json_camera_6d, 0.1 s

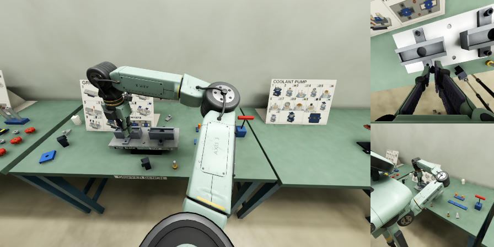R -265 33 550, -5 74 67, 96 22 -17, 10. Base. Head 1 41. Camera 538, 0 -76 -65
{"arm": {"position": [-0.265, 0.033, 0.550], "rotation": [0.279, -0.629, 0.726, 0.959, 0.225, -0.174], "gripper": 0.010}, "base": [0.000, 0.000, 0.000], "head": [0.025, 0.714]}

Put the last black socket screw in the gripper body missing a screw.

{"arm": {"position": [-0.282, 0.041, 0.552], "rotation": [0.279, -0.629, 0.725, 0.958, 0.231, -0.169], "gripper": 0.000}, "base": [0.000, 0.000, 0.000], "head": [0.026, 0.714]}
